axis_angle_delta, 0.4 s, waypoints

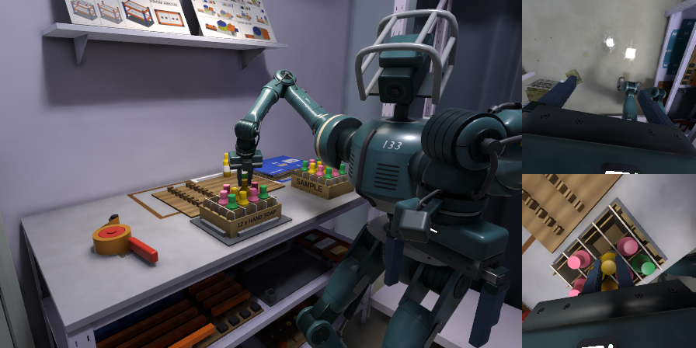R 328 -383 147, -9 -30 -95, -97 26 1, 24. L 426 406 239, 0 0 -100, 0 -100 0, 110. Base. Camera 774 610 512, -44 -85 -29, -89 46 0

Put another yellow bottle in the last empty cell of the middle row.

right position: 0.0 0.0 -2.0; gripper: 2.0
base: 0.0 0.0 0.0
